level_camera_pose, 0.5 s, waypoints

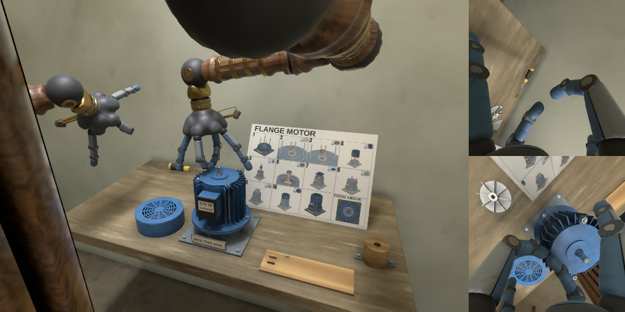R -78 377 807, 12 99 -9, -34 -4 -94, 4, tips 0 -11 163, 119 0 176, 1 12 163, -117 0 177. L -403 280 938, 5 57 82, -89 -34 29, 24, tips 0 22 163, 144 0 160, 0 -22 163, -146 0 157. Base. Camera 569, -1 39 92, 100 2 0
R481594452512599491466496406004t500500500i500500500m500500500r500500500 L399570485505557582411466529024t500500500i500500500m500500500r500500500 B500500500

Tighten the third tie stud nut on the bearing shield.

R480594452513599491462496408000t500512491i509500495m498482484r490500494 L399570485505557582411465529025i503500497
